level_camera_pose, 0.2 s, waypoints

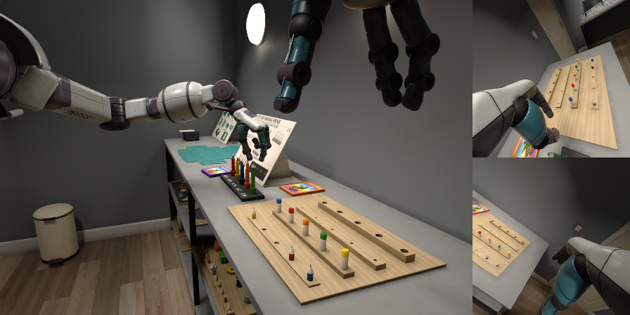R 115 10 314, 0 100 0, 93 0 37, 119, tips 21 -14 152, 30 130 154, 6 130 155. L 63 239 1011, 8 100 -2, -82 8 57, 14, tips 21 -34 153, 23 -82 155, 9 -55 93. Base. Camera 415, 0 23 97, 100 2 0
R529502328500600500593500537119t500500500i500500500m500500500 L516560503508600498418508557014t500500500i500500500m500500500 B500500500

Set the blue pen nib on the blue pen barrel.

L523563465506600497433506574014t500501500i500501500m500500499
